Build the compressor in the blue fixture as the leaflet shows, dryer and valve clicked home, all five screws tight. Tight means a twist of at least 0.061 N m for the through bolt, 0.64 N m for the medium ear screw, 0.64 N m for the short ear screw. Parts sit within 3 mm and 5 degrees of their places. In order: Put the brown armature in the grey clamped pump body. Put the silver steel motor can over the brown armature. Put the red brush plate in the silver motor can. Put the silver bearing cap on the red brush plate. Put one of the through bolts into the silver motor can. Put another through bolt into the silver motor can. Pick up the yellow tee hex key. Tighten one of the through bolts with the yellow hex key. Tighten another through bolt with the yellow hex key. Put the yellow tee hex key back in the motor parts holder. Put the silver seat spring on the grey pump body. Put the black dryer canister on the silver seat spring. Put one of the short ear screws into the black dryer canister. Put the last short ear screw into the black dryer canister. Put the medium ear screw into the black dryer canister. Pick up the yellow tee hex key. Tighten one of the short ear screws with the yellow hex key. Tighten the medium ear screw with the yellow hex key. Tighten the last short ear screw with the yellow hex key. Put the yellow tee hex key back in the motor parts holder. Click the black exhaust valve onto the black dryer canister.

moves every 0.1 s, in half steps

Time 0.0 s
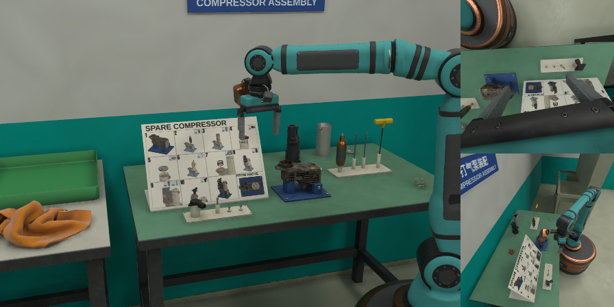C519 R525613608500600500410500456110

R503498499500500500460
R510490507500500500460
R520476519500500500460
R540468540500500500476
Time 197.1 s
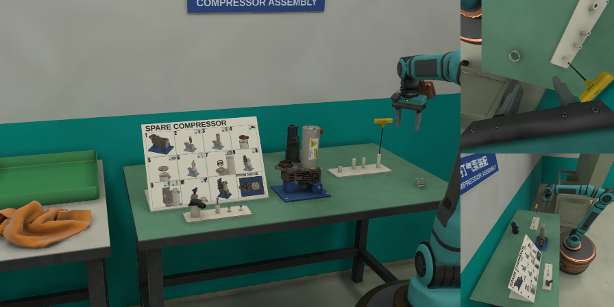C519 R672631688509599512421500562060

R551596412512444492500
R546604420512448493500
R540614428511456495500
R533620439509464495500
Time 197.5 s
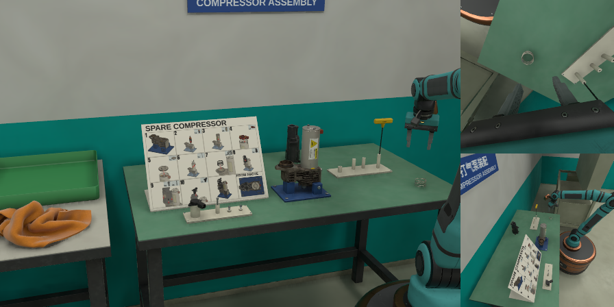C519 R679646676508597521407499537060

R526620455507474497500
R516612470506482498500
R510592486
R505568496
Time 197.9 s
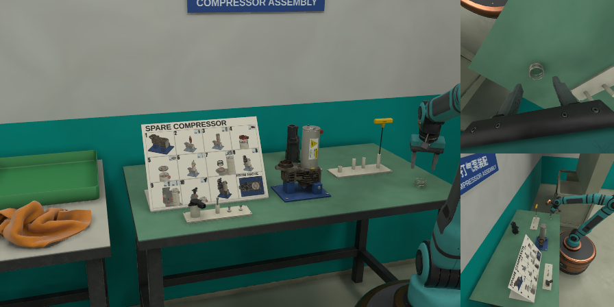C519 R682664670506597525403500525060

R504542501
hold
hold
hold
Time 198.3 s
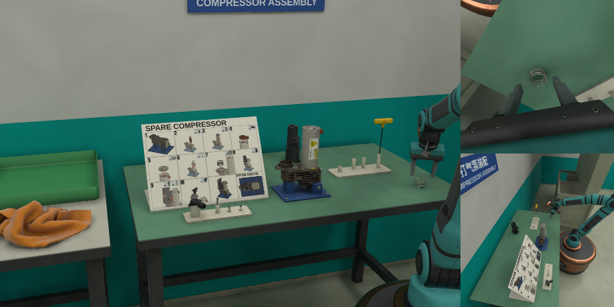C519 R683670670506597525403500525060

R499498498
hold
R500500500
R502516506
R502532512
R502542514
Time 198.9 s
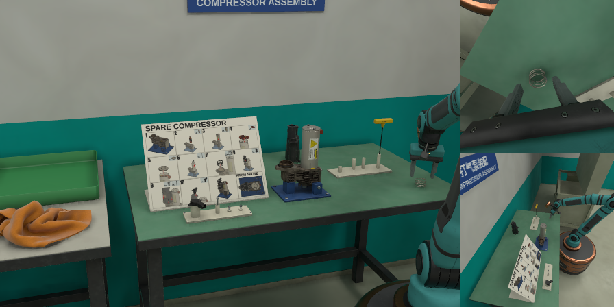C519 R683672671506597525403500525060

R502542514
R502530508
hold
hold
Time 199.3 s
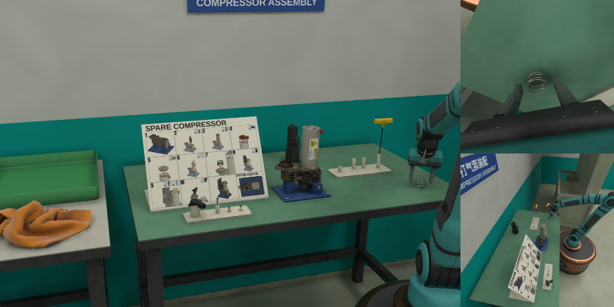C519 R683677673506597525403500525060

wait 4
R502498499
hold
hold
R500498500500500500460
R499498498500500500460
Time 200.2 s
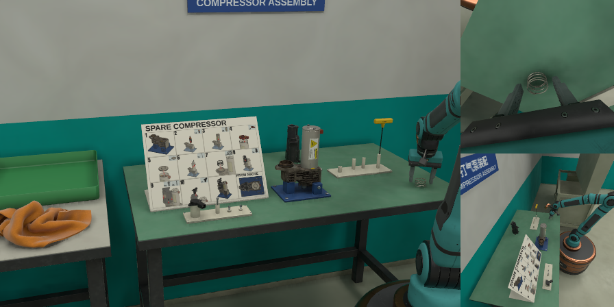C519 R683677673506597525403500525057

R499498498500500500460
R501498497500500500460
hold
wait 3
R500484500
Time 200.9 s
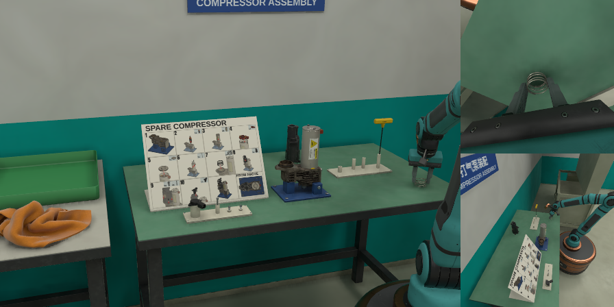C519 R683677673506597525403500525040

R501472496
R501464477
R499464452
R489460420
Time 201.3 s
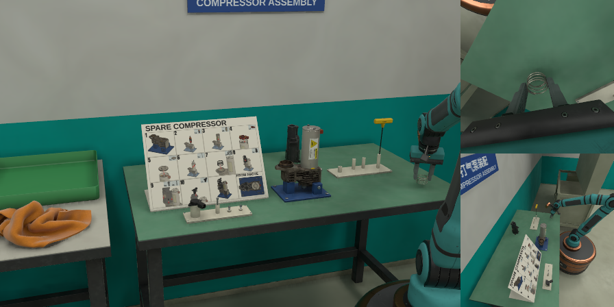C519 R683673670506597525403500525040

R473454395
R448448384
R428446387
R415448401
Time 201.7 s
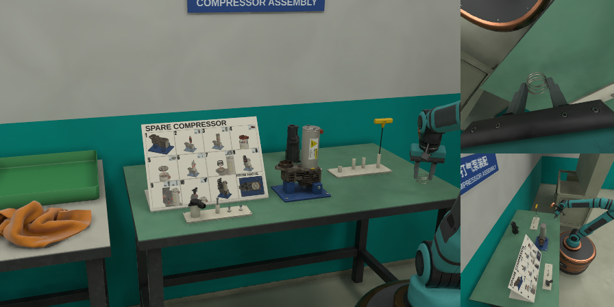C519 R675665653507596526403500525040

R411452415
R409456429
R411462441
R412464451
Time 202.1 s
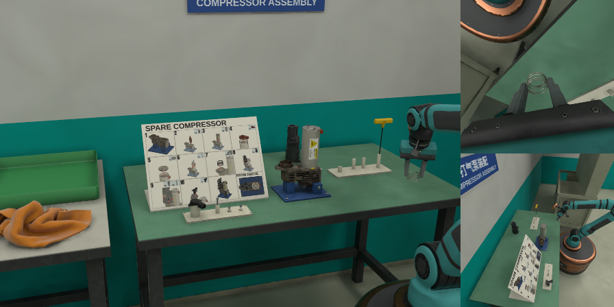C519 R662659642507596526403501525040

R412466457499498503500
R412468462
R410470464
R407470467
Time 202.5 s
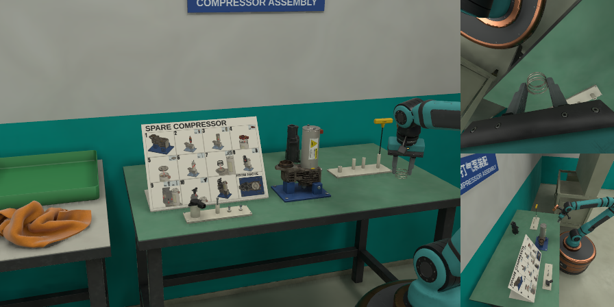C519 R649654636507596526403500524040

R402470470
R399468472
R393470473
R383468474
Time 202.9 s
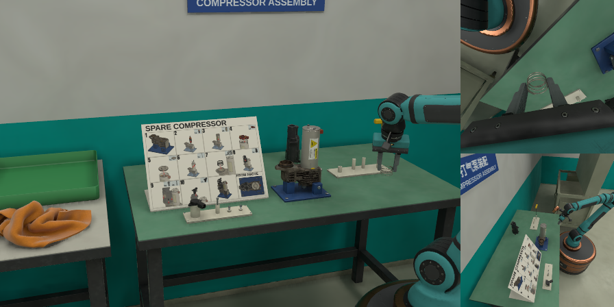C519 R634649631507596526403500524040

R373468478
R361466479
R354466482
R347466488
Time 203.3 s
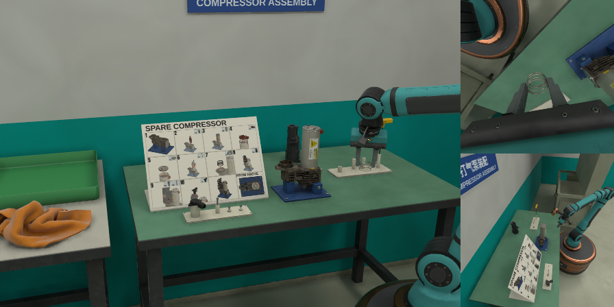C519 R614644628507596526403500524040

R343466493
R343470500
R343472508
R344476518
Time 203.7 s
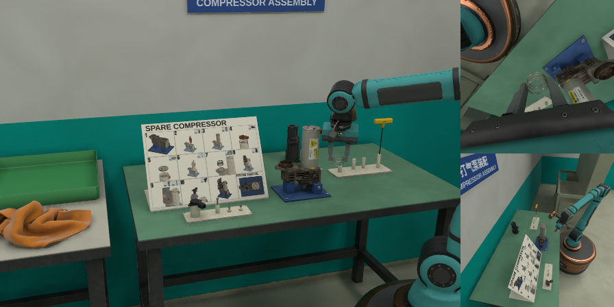C519 R593640628507596526403500524040

R345480528
R348486542
R356490556
R368498575
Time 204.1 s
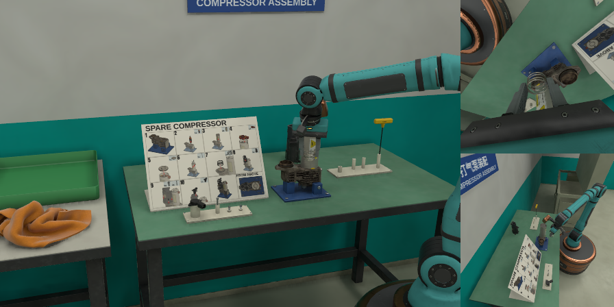C519 R567637635507597525403500524040

R386506591
R415514596
R444520589
R471526561
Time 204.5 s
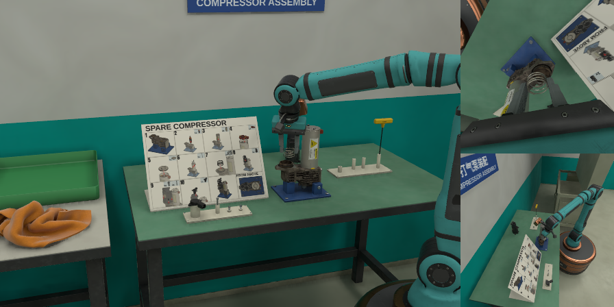C519 R553639649507597525403501524040

R489528537
R497522516
R502512506500498500500
hold
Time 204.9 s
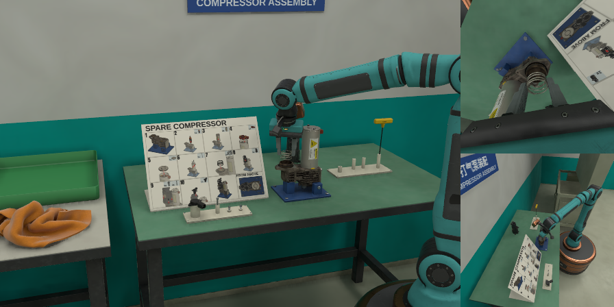C519 R552643652506597525403500524040

hold
R502498499
hold
R502500499
R502508499
R504518499
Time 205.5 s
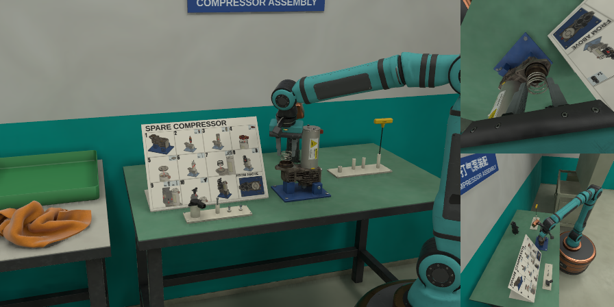C519 R552643652506597525403500523040

R504524499
R504526499
R502524499
R502522499
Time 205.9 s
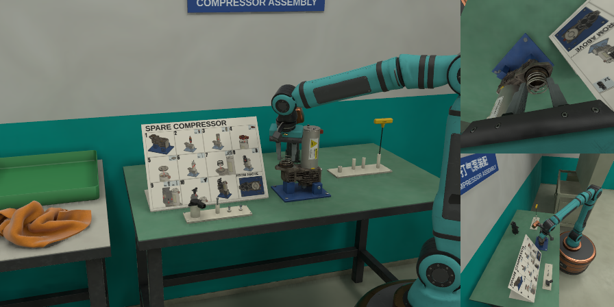C519 R552647652506597525403500523040

hold
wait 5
R504498499
hold
hold
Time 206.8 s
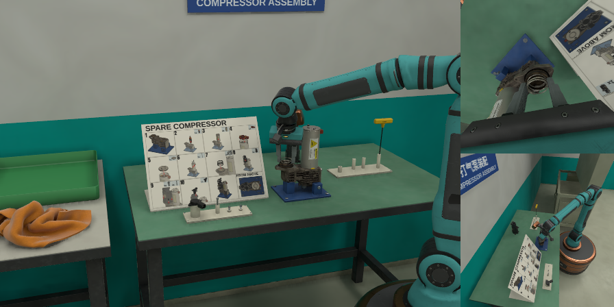C519 R553649652506597525403500523040

hold
R504496499500500500514
R504496499500500500511
hold
R502498499
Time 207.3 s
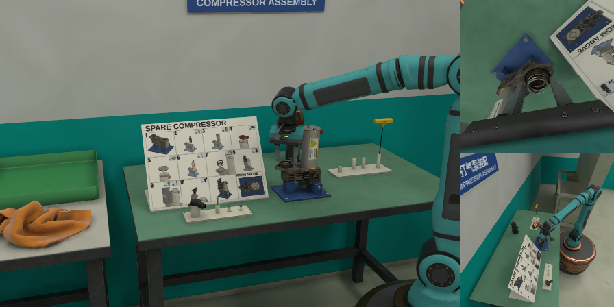C519 R553649652506597525403500523051

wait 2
R501480496
R499460490
R495438491
R490422495
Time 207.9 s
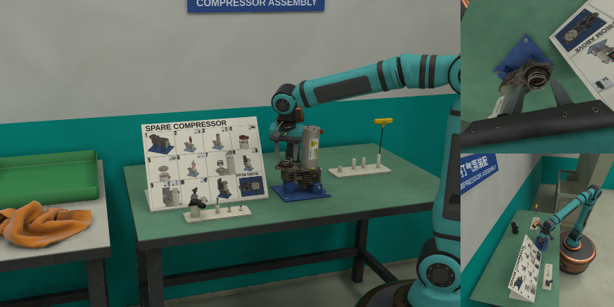C519 R552647651506597525403500523051

R481402506500494500500
R474382516500486500529
R470370532498474501500
R470368548496460501500
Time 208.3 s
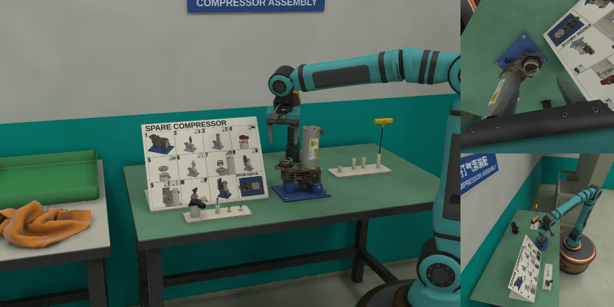C519 R549632652505597525402500519076

R470376565494444501500
R474390576494432501500
R481408587494420501500
R487426592494414500500
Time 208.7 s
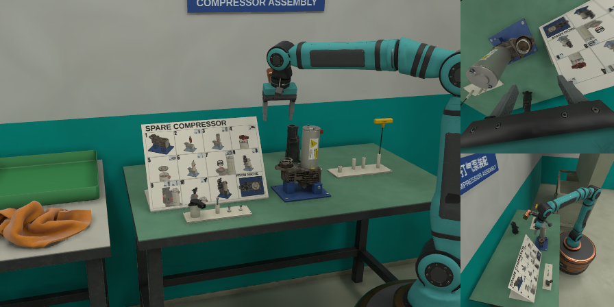C519 R544612664497598522401500485080

R493446596494408499500
R499460598494406499500
R503474599495404496500
R507484598496404496500
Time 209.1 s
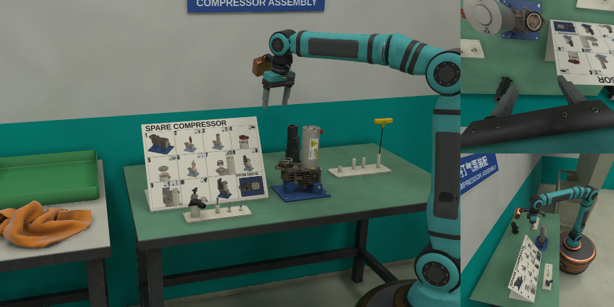C519 R543605678489598514420500440080

R510494599496404495500
R512502597496404496500
R517508596496404495500
R520514597498404494500
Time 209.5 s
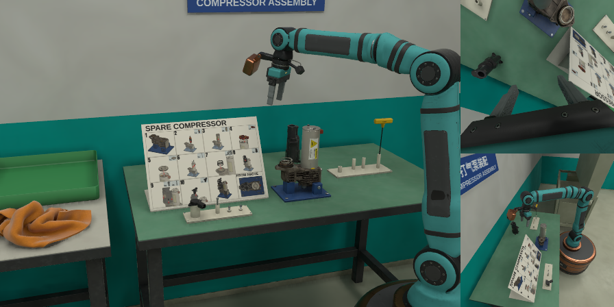C519 R544605694487599506460500408080

R524518595499404494500
R525524595500404494500
R528528596500404492500
R532532596502404492500
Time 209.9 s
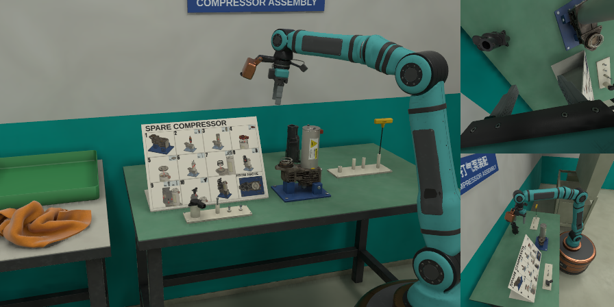C519 R547608708489599499510500401080

R533538595503406492500
R536540593504406493500
R537544593505406493500
R540548594505406494500
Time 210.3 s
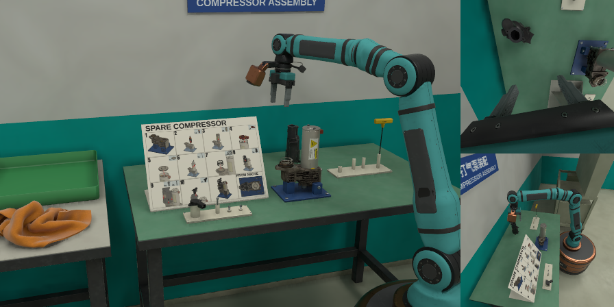C519 R552615723494600496557500418080

R544554592504408493500
R550558589505408494500
R559564584506412495500
R564570580508416497500
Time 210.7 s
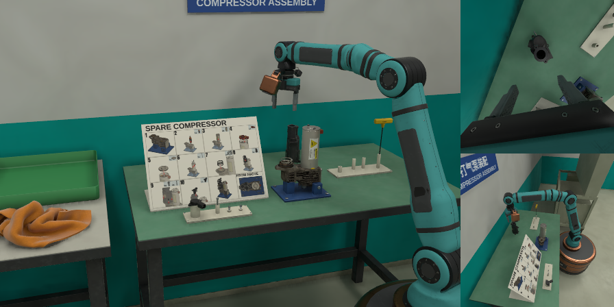C519 R559624737499600497589500455080

R570568561506432499500
R565562542504450499500
R549554522504470499500
R530544508
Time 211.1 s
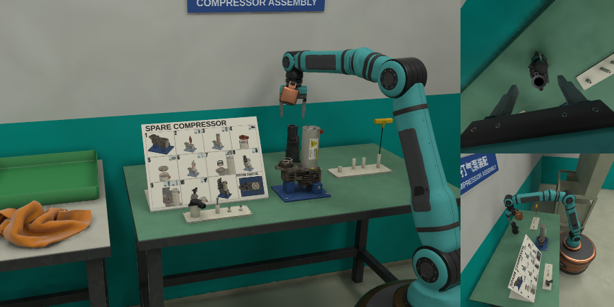C519 R569634745500600499599500485080

R514530502
hold
hold
hold
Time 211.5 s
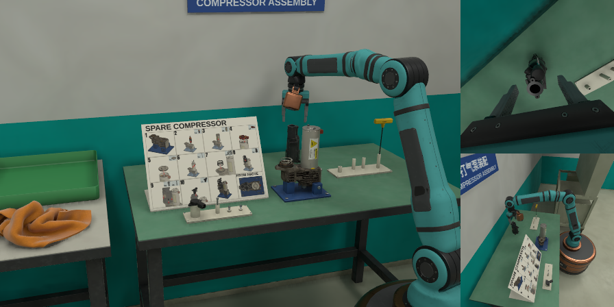C519 R570638746500600500599500487080

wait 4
R500496498
hold
hold
R500518500
R498540502498498500500
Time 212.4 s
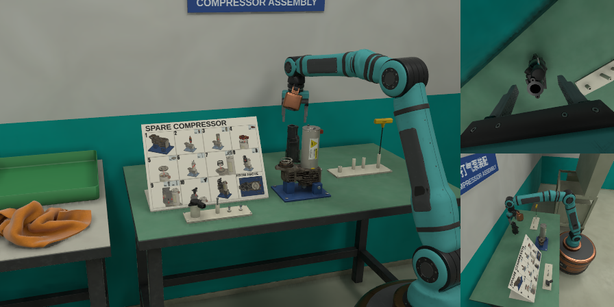C519 R570638746500600501599500487080

R498564502
R500578502
R502582500500498500500
R502578498
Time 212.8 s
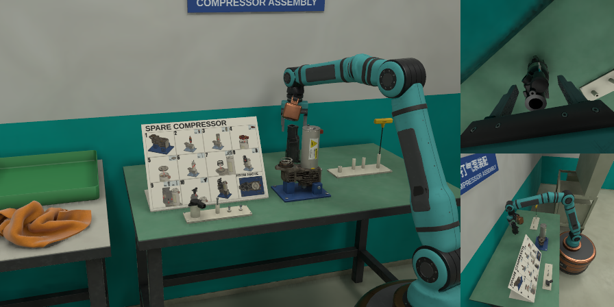C519 R570651746500600500599500488080

R502564498
R500550498
R502530498
hold
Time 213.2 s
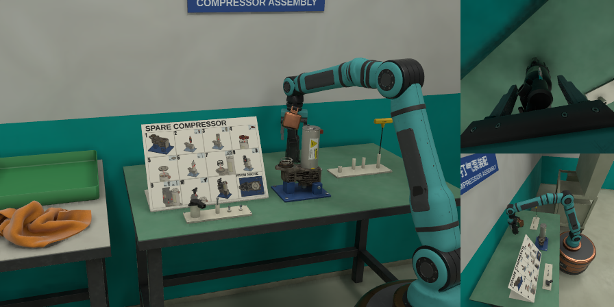C519 R570658746500600500599500489080

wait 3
R500498500500500500460
R500498500500500500460
R500498500500500500460
hold
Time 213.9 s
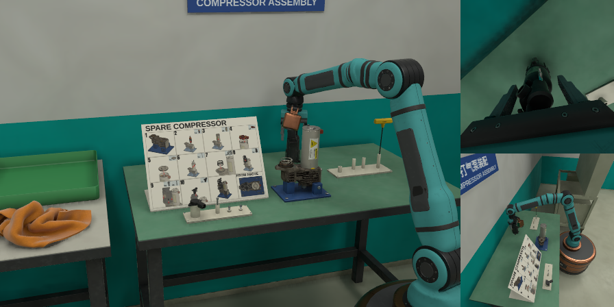C519 R570659746500600500599500489080

R502496498
hold
R502496498500500500460
R500498498500500500460
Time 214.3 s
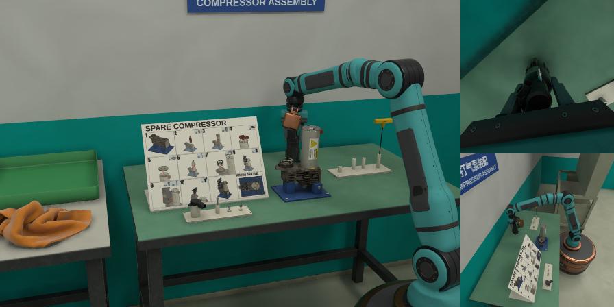C519 R570659746500600500599500489054

R500498498500500500490
R500498498500500500490
R502498498500500500490
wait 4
R500482498
R500468498500502500500
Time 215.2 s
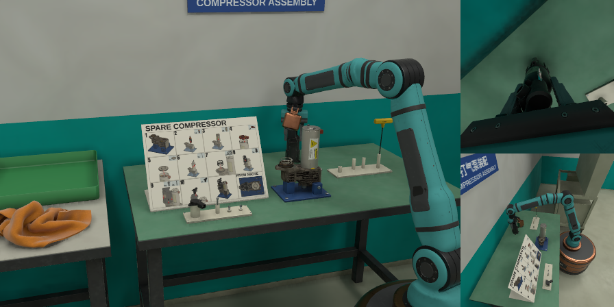C519 R570659746500600500599500489054

R499450488500514500500
R497438476500528500500
R493430459502552500500
R488428443500570500500
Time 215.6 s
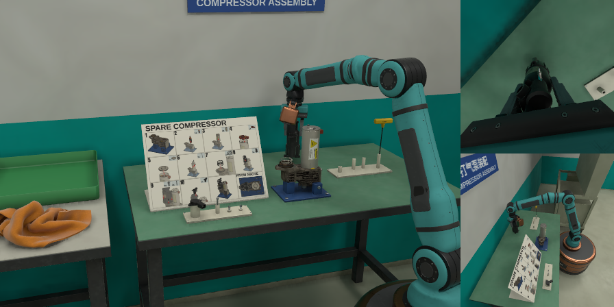C519 R569651744500600500597500477054

R486432433500586500500
R485436427500592500500
R484440426500596500500
R484444424501596502500
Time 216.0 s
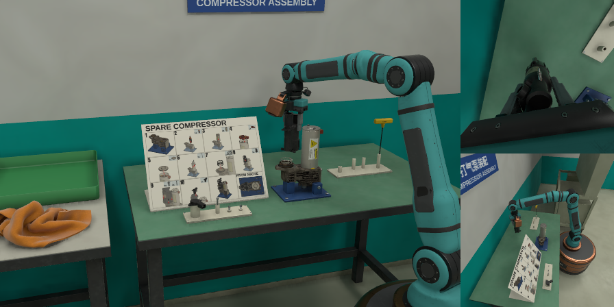C519 R567642733501600500576499435054

R485446424501598502500
R485448421501598501500
R483450423500598500500
R483452424499598502500
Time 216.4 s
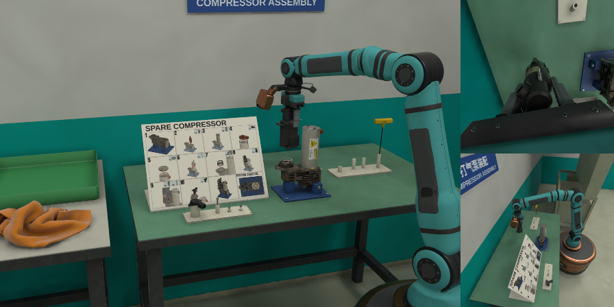C519 R565635722501600500534500406054

R485454424499598502500
R486454423500598502500
R486454423500598500500
R484456423500596500500
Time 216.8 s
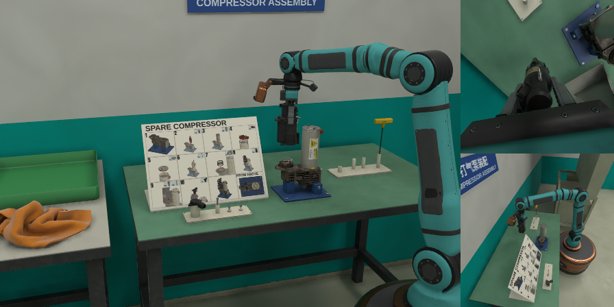C519 R562628710500600500482500402054

R484456424500596500500
R483458421500596500500
R486458423501598502500
R486460421501598502500
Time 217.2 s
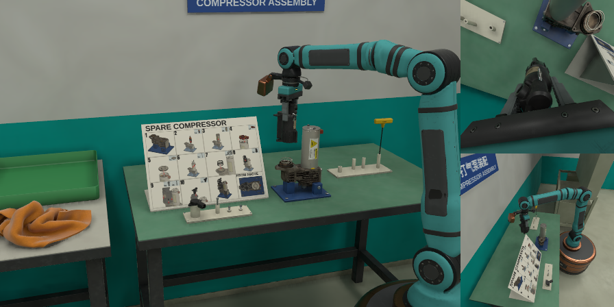C519 R559622698500600500436500423054

R485462423500598500500
R485462421500598500500
R485464424500598500500
R486464423500600500500
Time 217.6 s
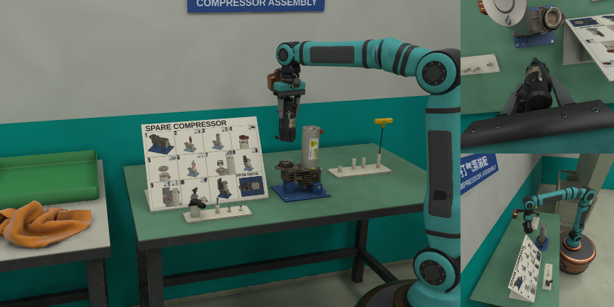C519 R557617687500600500406500466054

R485464422500600500500
R484466423500600500500
R486466423500598500500
R486468423500598500500
